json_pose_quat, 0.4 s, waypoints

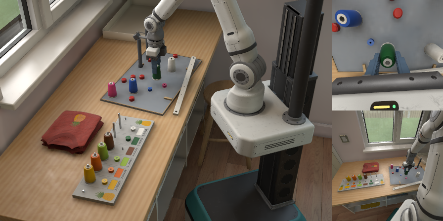R 321 -340 94, 0 0 -100, -60 -80 0, 33. Base. Camera 820 1350 1176, -24 -76 -60, -95 32 -2
{"arm": {"position": [0.321, -0.340, 0.094], "rotation": [0.002, 0.949, -0.315, 0.000], "gripper": 0.033}, "base": [0.000, 0.000, 0.000]}

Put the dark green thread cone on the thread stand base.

{"arm": {"position": [0.415, -0.236, 0.133], "rotation": [0.000, 0.925, -0.379, 0.002], "gripper": 0.027}}
